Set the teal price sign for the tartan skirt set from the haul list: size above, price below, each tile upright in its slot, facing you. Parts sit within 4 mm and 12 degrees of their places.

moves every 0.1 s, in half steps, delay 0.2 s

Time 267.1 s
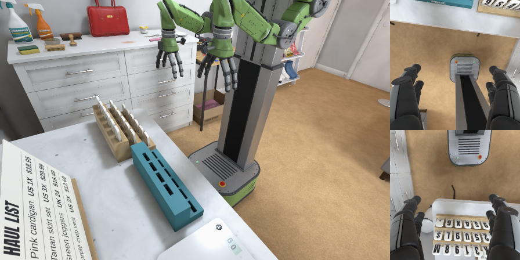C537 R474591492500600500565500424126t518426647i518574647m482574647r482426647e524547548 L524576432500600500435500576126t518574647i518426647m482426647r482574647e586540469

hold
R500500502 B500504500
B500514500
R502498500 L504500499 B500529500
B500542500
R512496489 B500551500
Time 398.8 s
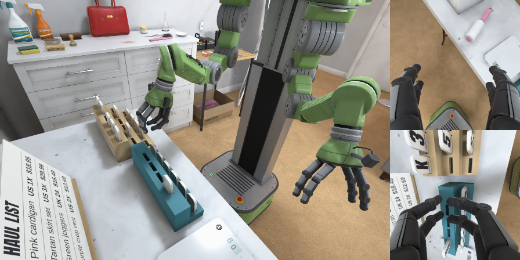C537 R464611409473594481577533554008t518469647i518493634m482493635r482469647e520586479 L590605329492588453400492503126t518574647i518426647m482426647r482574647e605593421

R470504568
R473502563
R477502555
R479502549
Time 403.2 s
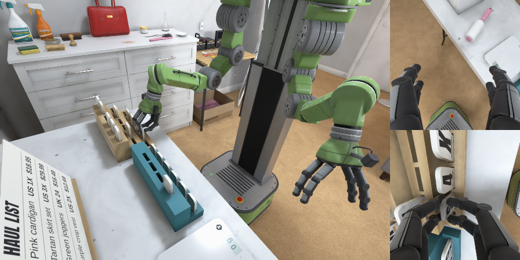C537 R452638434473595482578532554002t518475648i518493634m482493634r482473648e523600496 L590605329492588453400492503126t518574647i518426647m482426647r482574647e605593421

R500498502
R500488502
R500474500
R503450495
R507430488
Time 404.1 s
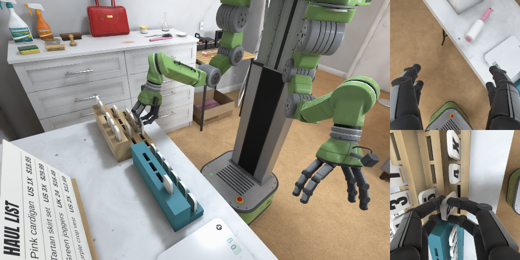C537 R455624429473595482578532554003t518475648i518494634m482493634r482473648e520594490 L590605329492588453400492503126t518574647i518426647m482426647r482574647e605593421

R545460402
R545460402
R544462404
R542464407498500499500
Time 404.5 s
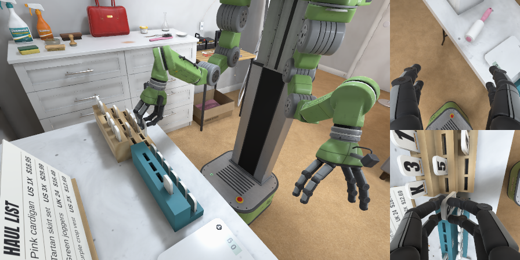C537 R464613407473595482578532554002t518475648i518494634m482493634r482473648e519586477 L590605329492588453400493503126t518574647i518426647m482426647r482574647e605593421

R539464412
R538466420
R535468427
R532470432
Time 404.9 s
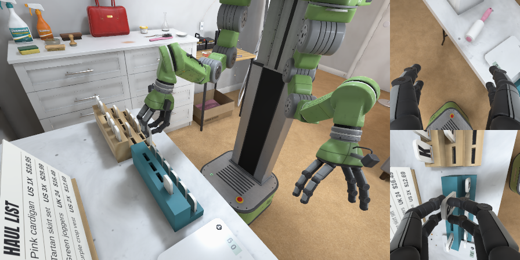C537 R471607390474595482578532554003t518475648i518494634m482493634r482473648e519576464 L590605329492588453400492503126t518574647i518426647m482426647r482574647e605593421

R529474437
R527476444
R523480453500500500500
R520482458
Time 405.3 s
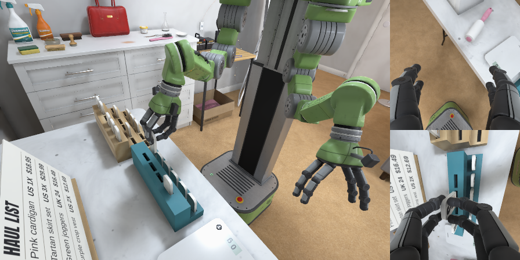C537 R478602376474595482578532554003t518475648i518494634m482493634r482473648e521567454 L590605329492588453400492503126t518574647i518426647m482426647r482574647e605593421

R516488465
R515496469
R513504476
R510510483
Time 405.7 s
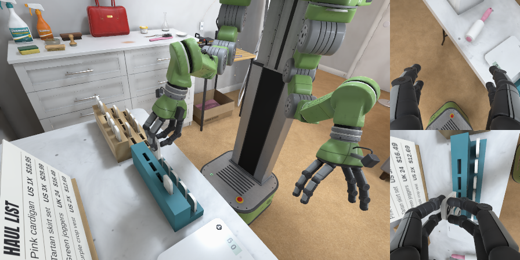C537 R482599366474595483578531554002t518475648i518494634m482493634r482473648e521561447 L590605329492588453400492503126t518574647i518426647m482426647r482574647e605593421

R506514490
R503516497
R502510500
hold
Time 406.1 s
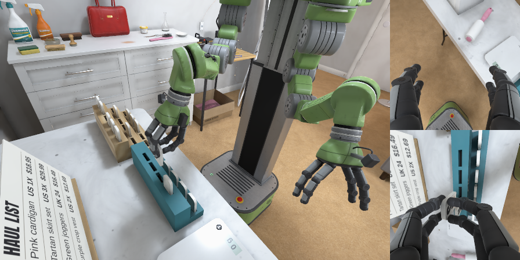C537 R483602363474595482578531554003t518475648i518494634m482493634r482473648e522561445 L590605329492588453400492503126t518574647i518426647m482426647r482574647e605593421

hold
hold
hold
R500506502500498500500
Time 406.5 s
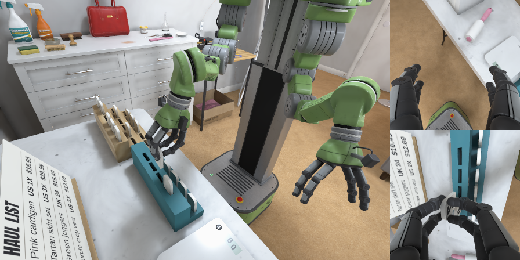C537 R483603362474595482578531554003t518475648i518494634m482493634r482473648e522561445 L590605329492588453400492503126t518574647i518426647m482426647r482574647e605593421

R499516502500496500500
R499530502502494500500
R499536502
R500538500
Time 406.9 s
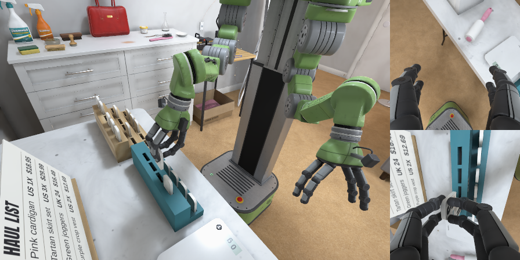C537 R483605362474595482577531556003t518475648i518494634m482493634r482473648e522563446 L590605329492588453400492503126t518574647i518426647m482426647r482574647e605593421

R500536502500498500500
R501528504
R501522504
R501516504
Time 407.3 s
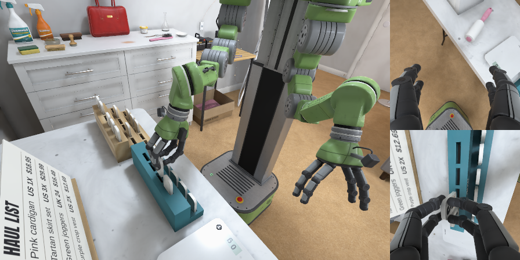C537 R483614362475595483576530558003t518475648i518494634m482493634r482473648e522566446 L590605329492588453400492503126t518574647i518426647m482426647r482574647e605593421

R501516504
R500516502
R500516502
R500514502
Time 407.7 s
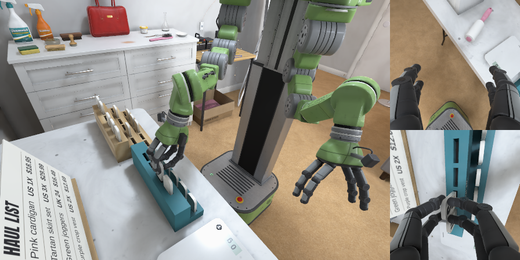C537 R483617362475595482576530557003t518475648i518494634m482493634r482473648e522567446 L590605329492588453400492503126t518574647i518426647m482426647r482574647e605593421

R501512504
hold
hold
R500498502
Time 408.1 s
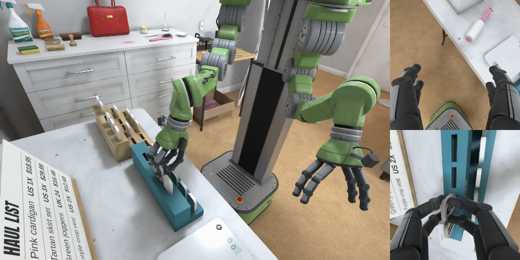C537 R483621362475595483576530558003t518475648i518494634m482493634r482473648e522568446 L590605329492588453400492503126t518574647i518426647m482426647r482574647e605593421

hold
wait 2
Rt500496500i500499500m500500501r500497500
Rm500501501
Rt500497499r500497500
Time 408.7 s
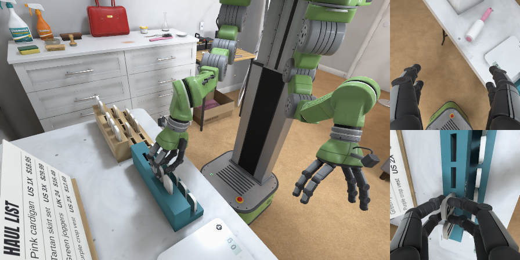C537 R483621362475595482576530557003t518475648i518494634m482493634r482473648e522568446 L590605329492588453400492503126t518574647i518426647m482426647r482574647e605593421

Rt500496499r500497500
Rt500496500r500499500
hold
Rt500499500m500499499r500500499
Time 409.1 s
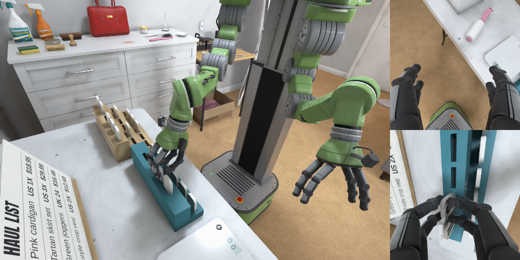C537 R483621362475595482576531557007t518470647i518493634m482494635r482470648e522568446 L590605329492588453400492503126t518574647i518426647m482426647r482574647e605593421

Rr500499499
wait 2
R499488504
R499472504
R496450507
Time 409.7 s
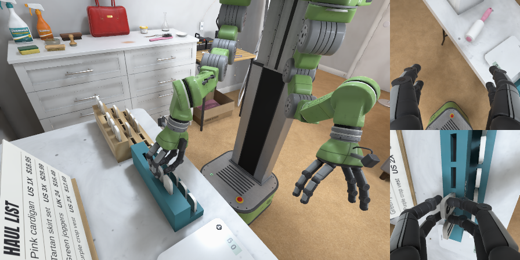C537 R483619362475595482576530557009t518468647i518493634m482493634r482469647e522568446 L590605329492588453400492503126t518574647i518426647m482426647r482574647e605593421

R491434513
R475432531
R458442548
R441460567500502500500e473514534
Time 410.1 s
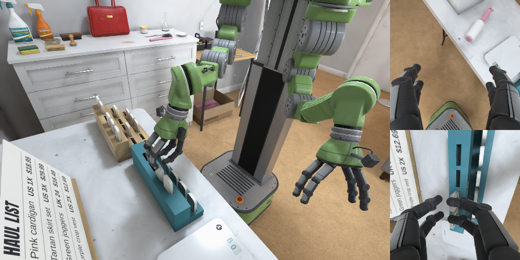C537 R481608364475595482576531557009t518468647i518493634m482493634r482469647e521565447 L590605329492588453400492503126t518574647i518426647m482426647r482574647e605593421

R427474578e467524541
R421484586500502500500e466524546
R423482586e466516544
R426484583500502500500
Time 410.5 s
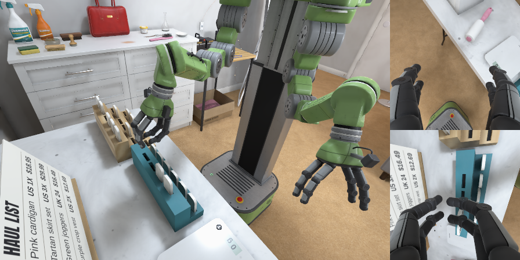C537 R467602379475595482576531556009t518468647i518493634m482493634r482469647e515569456 L590605329492588453400492503126t518574647i518426647m482426647r482574647e605593421

R429484578500504502500
R434484573
R437486570500502500500
R442488564
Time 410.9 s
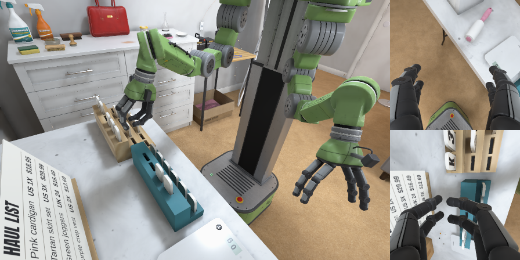C537 R450599397474595482577532555009t518468647i518493634m482493634r482469647e509571464 L590605329492588453400492503126t518574647i518426647m482426647r482574647e605593421

R447488559500502500500
R454488553
R457490550
R462494545
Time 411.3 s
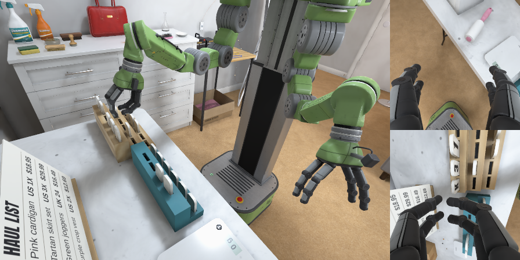C537 R441597407474595482578532554009t518468647i518493634m482493634r482469647e504571470 L590605329492588453400492503126t518574647i518426647m482426647r482574647e605593421

R467496539
R471500532
R476504529
R481510523
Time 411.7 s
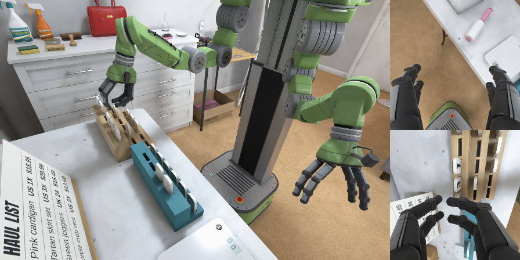C537 R433596416474595482578532554009t518468647i518493634m482493634r482469647e500571474 L590605329492588453400492503126t518574647i518426647m482426647r482574647e605593421

R486516520
R493518512
R496516507
R499510504
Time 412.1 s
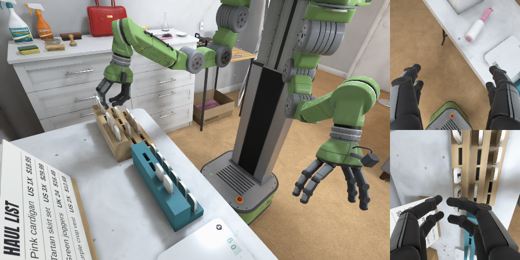C537 R430599419474595482578532554009t518468647i518493634m482493634r482469647e499573476 L590605329492588453400492503126t518574647i518426647m482426647r482574647e605593421

R500504502498500500500
hold
hold
hold
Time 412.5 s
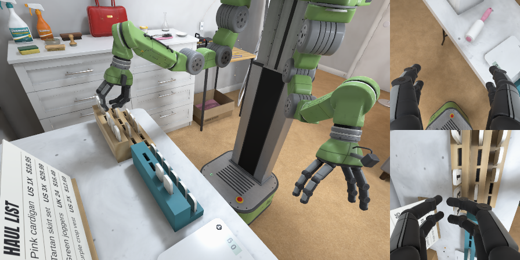C537 R430601419474595481578532554009t518468647i518493634m482493634r482469647e499574476 L590605329492588453400492503126t518574647i518426647m482426647r482574647e605593421

hold
R500508502
R500520500500500502500
R502538500
R502548500
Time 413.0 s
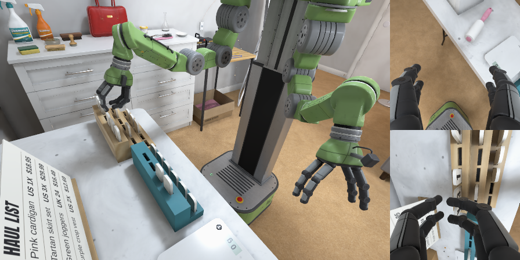C537 R430603419473595481578532554009t518468647i518493634m482493634r482469647e500575477 L590605329492588453400492503126t518574647i518426647m482426647r482574647e605593421

R502556500
R500556502
R500546502
R500534502
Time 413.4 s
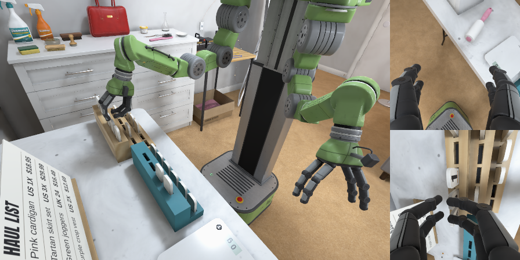C537 R430614418473595482578533554009t518468647i518493634m482493634r482469647e501581478 L590605329492588453400492503126t518574647i518426647m482426647r482574647e605593421

R500524502
R500514502
R500506502
hold
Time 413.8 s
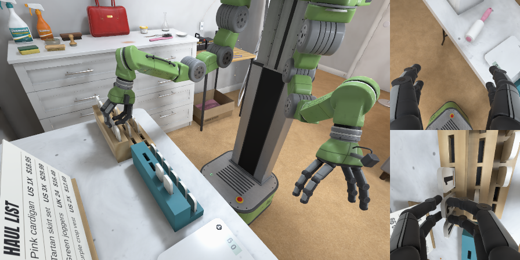C537 R430620418473595482578533554009t518468647i518493634m482493634r482469647e502584478 L590605329492588453400492503126t518574647i518426647m482426647r482574647e605593421

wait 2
Rt500505501i500498499m500499499r500502501
Rt500505501
Rt500505500
Rt500506499i500499499r500504500
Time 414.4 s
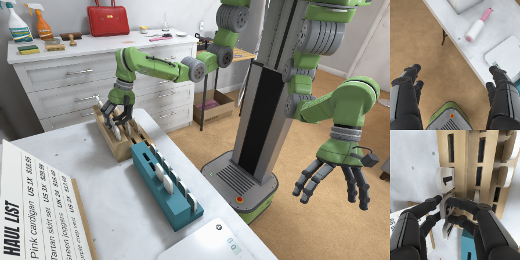C537 R430620418473594481578533554004t518472648i518492634m482492634r482469648e502584478 L590605329492588453400492503126t518574647i518426647m482426647r482574647e605593421

Rt500508498
Rr500504499
Rt500508498i500498498m500499499r500504499
Rt500508498r500504499
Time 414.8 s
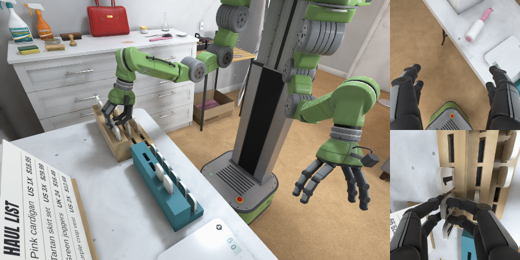C537 R430620418473594481578533554003t518474648i518493634m482492634r482472648e502584478 L590605329492588453400492503126t518574647i518426647m482426647r482574647e605593421

Ri500498499m500497498
hold
hold
R500488502
R500474502
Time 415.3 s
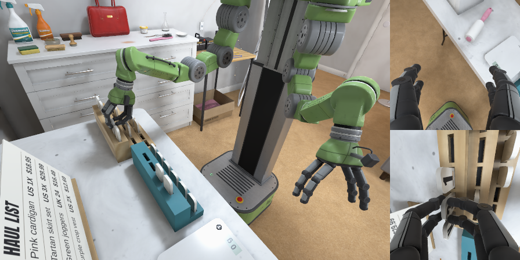C537 R430620418473594481577533554003t519475647i518494634m482493634r482473647e502584478 L590605329492588453400492503126t518574647i518426647m482426647r482574647e605593421

R500450502
R502430501
R507416496
R514414490
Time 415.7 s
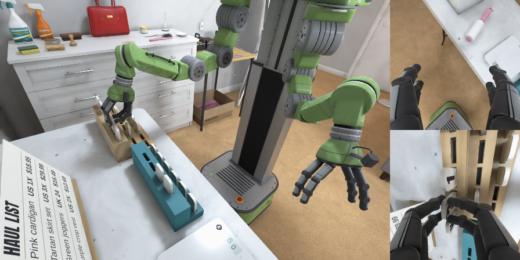C537 R430611418473594481577533554003t519475647i518494634m482493634r482473647e501580477 L590605329492588453400492503126t518574647i518426647m482426647r482574647e605593421

R529430474
R545452458
R562476443
R573490432
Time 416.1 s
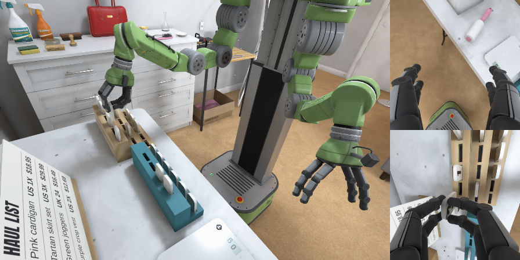C537 R434598414473594481577533554003t519475647i518494634m482493634r482473647e502572473 L590605329492588453400492503126t518574647i518426647m482426647r482574647e605593421

R577498429e529496462
R573500432500500498500e528496464
R569500437e527492466
R564500443500500498500e525488469
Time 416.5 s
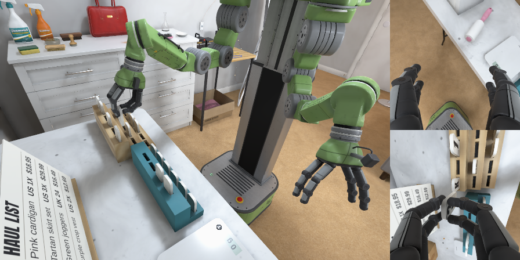C537 R450596398473595482578533554003t519476647i518494634m482493634r482473647e508571466 L590605329492588453400493503126t518574647i518426647m482426647r482574647e605593421

R559502448e523490469
R554500451e522488472
R549500457e518488475
R544498462e516488475
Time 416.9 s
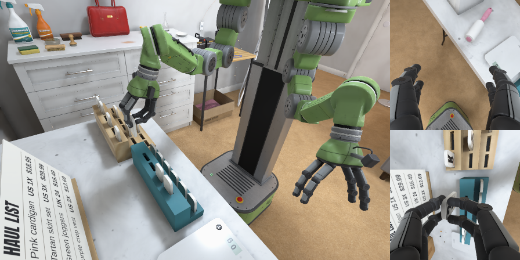C537 R462597386474595482578532554003t519476647i518494634m482493634r482473647e513568460 L590605329492588453400492503126t518574647i518426647m482426647r482574647e605593421

R539500465e515492478
R533502469e514492480
R529508476e513496484
R526510479e511498487
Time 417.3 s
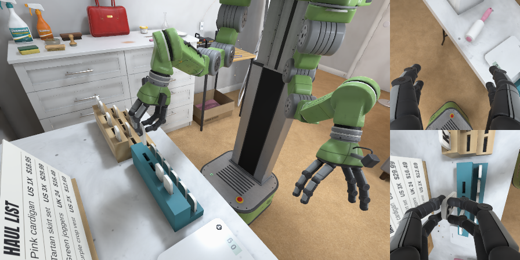C537 R470597378474595482578532554003t519476647i518494634m482493634r482473647e517566455 L590605329492588453400492503126t518574647i518426647m482426647r482574647e605593421

R521516484e508504490
R515518488e508506492
R511518493e503510495 Le500498498
R506514499
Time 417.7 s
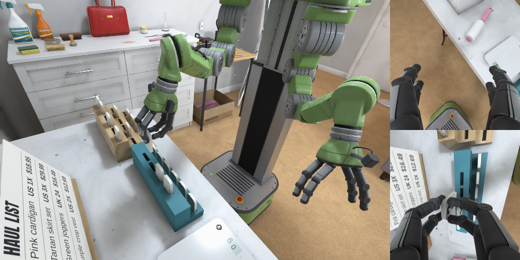C537 R475600374474595482578532554003t519476647i518494634m482493634r482473647e519567453 L590605329492588453400492503126t518574647i518426647m482426647r482574647e605593421

R501510504
R501502504
hold
hold
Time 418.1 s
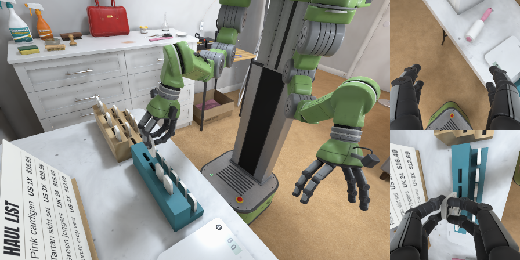C537 R475603374474595482578532554003t519476647i518494634m482493634r482473647e519568453 L590605329492588453400492503126t518574647i518426647m482426647r482574647e605593421

hold
R499506502502498500500
R498518500504496499500
R498530500504494501500
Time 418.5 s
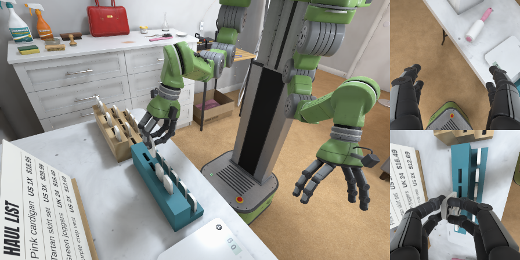C537 R476603374474595482578532554003t519476647i518494634m482493634r482473647e519568453 L590605329492588453400492503126t518574647i518426647m482426647r482574647e605593421

R498538500504494501500
R500538502
R501534504
R501528504
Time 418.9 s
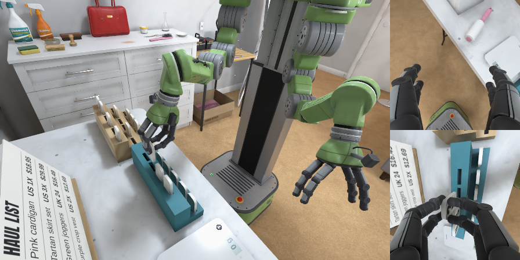C537 R475610373475595484576530558003t519476647i518494634m482493634r482473647e519570452 L590605329492588453400492503126t518574647i518426647m482426647r482574647e605593421

R500522502
R500516502
R501516504
R501516504
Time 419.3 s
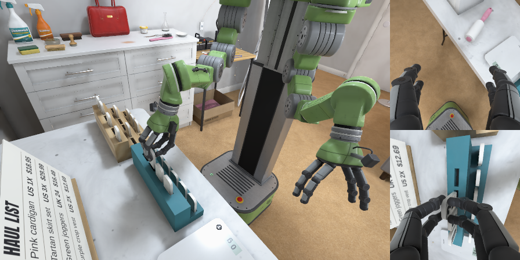C537 R475615373475595484576530558003t519476647i518494634m482493634r482473647e519573453 L590605329492588453400492503126t518574647i518426647m482426647r482574647e605593421

R501516504
R500514502
R500512502
R500506502
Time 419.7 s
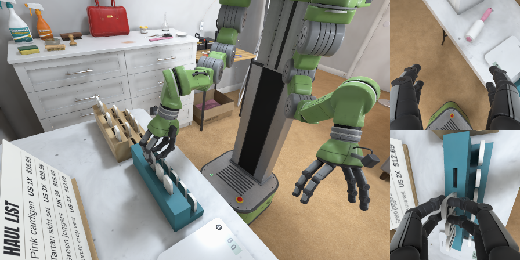C537 R475619373475595484576530558003t519476647i518494634m482493634r482473647e519575454 L590605329492588453400492503126t518574647i518426647m482426647r482574647e605593421

R501502504
hold
hold
hold
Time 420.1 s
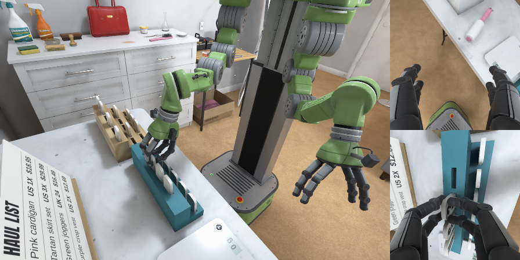C537 R475621373475595484576530558003t519476647i518494634m482493634r482473647e520575454 L590605329492588453400492503126t518574647i518426647m482426647r482574647e605593421

Rt500496500i500498500m500500501r500497500
hold
Rt500497499r500497500
Rt500497499r500497500
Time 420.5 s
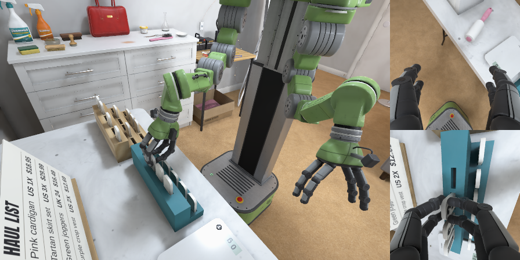C537 R475620373475595484576530558005t519472648i518493635m482493634r482471647e520575454 L590605329492588453400492503126t518574647i518426647m482426647r482574647e605593421

Rt500495500r500499500
hold
Rt500498500
hold
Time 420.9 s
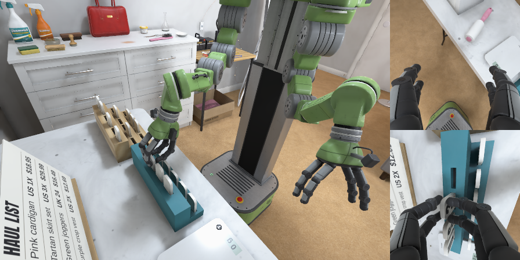C537 R475620373475595484576530558009t519467647i518493635m482493634r482469647e520575454 L590605329492588453400492503126t518574647i518426647m482426647r482574647e605593421

Rt500501499r500500499
Rt500501500
Rt500501500
hold
R499496502
R499486502
R499474504
